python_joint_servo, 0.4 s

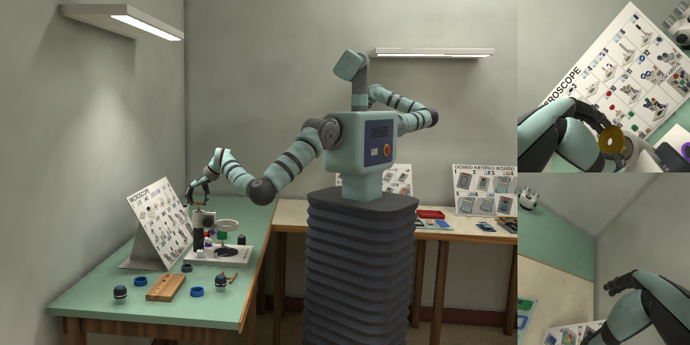R joints -52 85 78 117 126 -89 36, 303 -477 481, 1 0 -100, 100 7 1, 81, tips 13 -10 103, 18 89 104, 3 90 105. L joints 6 52 1 113 59 -104 85, 426 449 218, 0 0 -100, -81 -59 1, 37, tips 13 -14 104, 20 -63 105, 5 -63 105. Torso joints 335. Base. Camera -843 1513 631, 66 -73 -17, -74 -67 2
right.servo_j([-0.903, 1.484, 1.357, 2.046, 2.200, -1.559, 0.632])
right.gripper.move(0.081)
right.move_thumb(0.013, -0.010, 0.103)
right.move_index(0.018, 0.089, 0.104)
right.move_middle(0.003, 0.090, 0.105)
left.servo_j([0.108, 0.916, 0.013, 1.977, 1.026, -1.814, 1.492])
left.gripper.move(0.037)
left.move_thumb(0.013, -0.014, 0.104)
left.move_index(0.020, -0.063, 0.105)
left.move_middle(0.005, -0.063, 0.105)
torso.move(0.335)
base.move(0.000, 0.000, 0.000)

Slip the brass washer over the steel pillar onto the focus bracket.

left.servo_j([0.097, 0.902, -0.002, 1.961, 0.985, -1.776, 1.476])
left.gripper.move(0.022)
left.move_thumb(0.013, -0.021, 0.104)
left.move_index(0.019, -0.060, 0.104)
left.move_middle(0.005, -0.059, 0.104)
